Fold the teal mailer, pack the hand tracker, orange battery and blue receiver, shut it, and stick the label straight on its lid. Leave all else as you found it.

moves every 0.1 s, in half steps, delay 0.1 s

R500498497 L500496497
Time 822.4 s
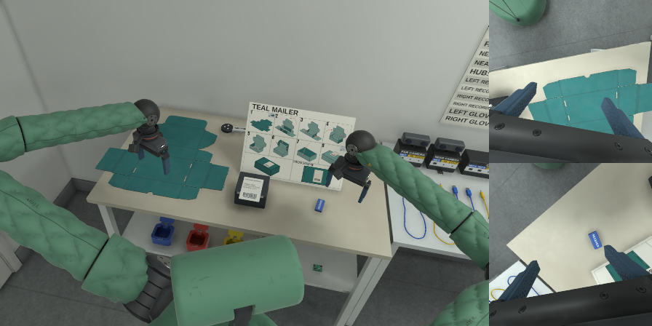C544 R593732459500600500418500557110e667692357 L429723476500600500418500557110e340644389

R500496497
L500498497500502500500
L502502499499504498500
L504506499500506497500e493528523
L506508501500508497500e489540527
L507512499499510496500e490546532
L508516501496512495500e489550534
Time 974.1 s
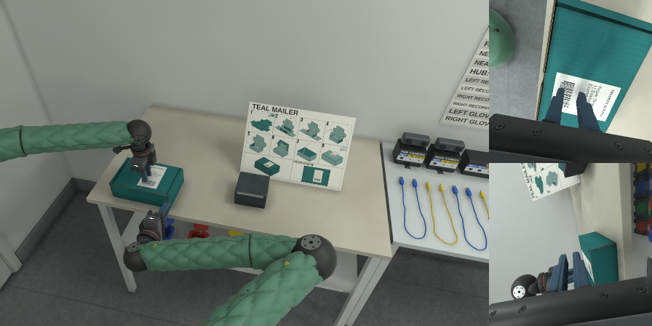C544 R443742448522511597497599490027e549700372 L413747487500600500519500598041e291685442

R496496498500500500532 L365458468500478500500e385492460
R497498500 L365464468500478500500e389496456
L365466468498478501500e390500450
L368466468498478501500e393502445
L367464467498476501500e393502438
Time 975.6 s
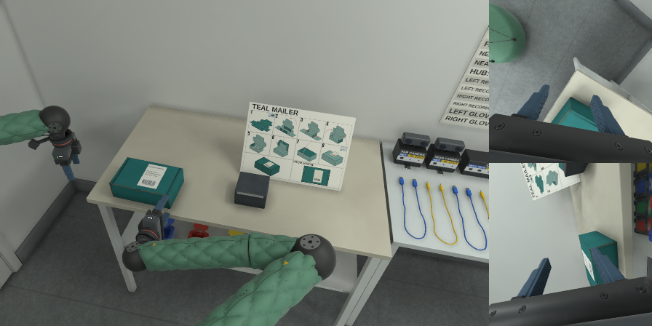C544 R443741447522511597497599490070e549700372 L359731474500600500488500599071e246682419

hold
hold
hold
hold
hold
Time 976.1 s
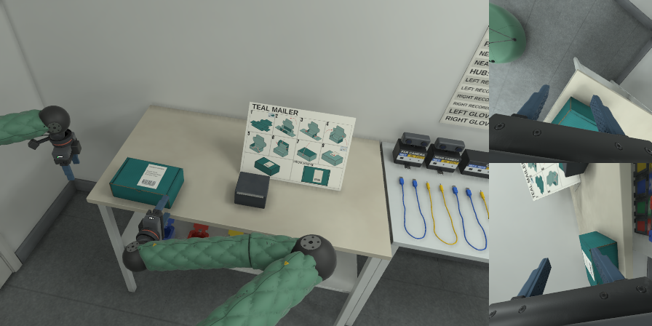C544 R443741447522511597497599490070e549700372 L359731474500600500488500599071e246682419

hold
hold
hold
hold
hold
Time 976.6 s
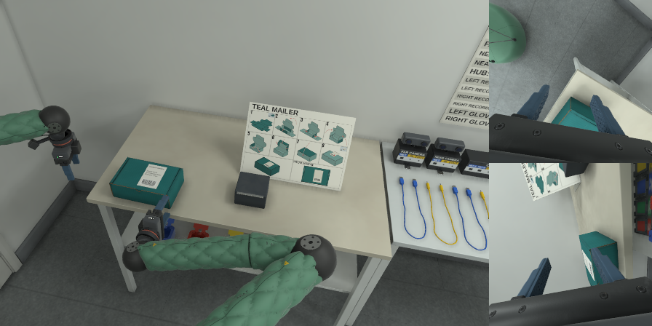C544 R443741447522511597497599490070e549700372 L359731474500600500488500599071e246682419

done
